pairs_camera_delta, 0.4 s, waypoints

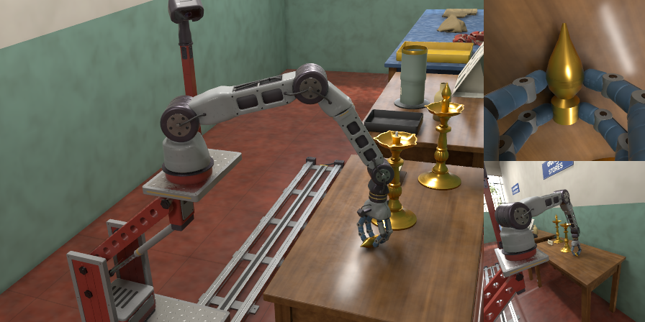R 452 267 1956, 0 93 36, -62 -29 73, 30, tips 19 -22 147, 18 24 147, -18 19 147, -18 -18 146. Base. Camera 1844, -7 -91 -41

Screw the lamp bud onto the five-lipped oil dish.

position x=-1 y=-5 z=-2 grip=-16 thumb thumb_x=+0 thumb_y=+28 thumb_z=-13 index index_x=+0 index_y=-39 index_z=-19 middle middle_x=+0 middle_y=-36 middle_z=-20 ring ring_x=+0 ring_y=+34 ring_z=-18 | base forward=+0 left=+0 turn_left=+0.0
